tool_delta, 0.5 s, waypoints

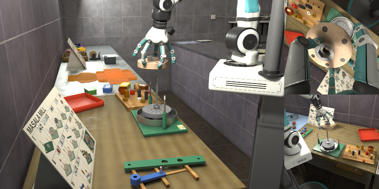R 48 211 1188, -15 97 20, -16 18 -97, 94, tips 0 -55 147, 89 -29 145, 32 45 147, -32 46 147, -89 -29 146. Base. Camera 1375, 0 30 95, 100 1 0

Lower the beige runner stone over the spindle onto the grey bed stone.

R521500517503501506485t500538487i500500500m479471490r520469490l500500500
